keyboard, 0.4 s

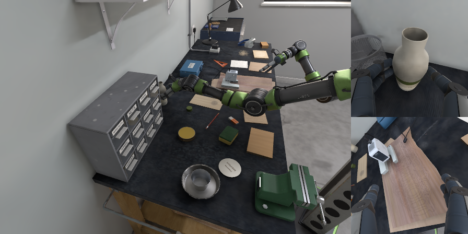R 583 596 1157, -67 73 13, 57 39 72, 126, tips 0 -75 146, 12 74 147, -12 74 147. L -111 620 959, -84 53 13, 15 0 99, 66, tips 0 42 146, 12 -41 147, -12 -41 147. Camera 697, -3 65 76, 100 5 0

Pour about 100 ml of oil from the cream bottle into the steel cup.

L> x8 thumb 0 -4 0 index 0 5 0 middle 0 5 0
